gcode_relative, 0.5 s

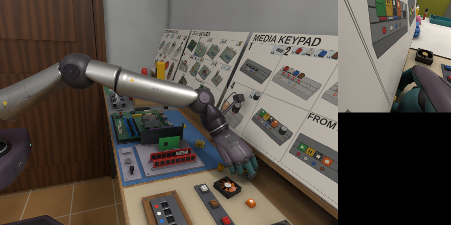R 792 -323 16, 47 -1 -88, -1 -100 0, 11, tips 15 34 124, 24 60 125, 7 60 125, -10 40 63, -21 39 57. Base. Camera 404 -673 372, 34 86 -38, 94 -34 6

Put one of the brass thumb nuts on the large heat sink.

G91 G1 X-8.8 Y0.3 Z22.2 A0.0 B0.0 C0.0 S0.0
M100 (index) 0.3 -1.0 -0.3
M100 (middle) -0.7 -1.4 -1.4
M100 (ring) 0.1 0.1 -3.6
M100 (little) -0.4 0.3 -2.5
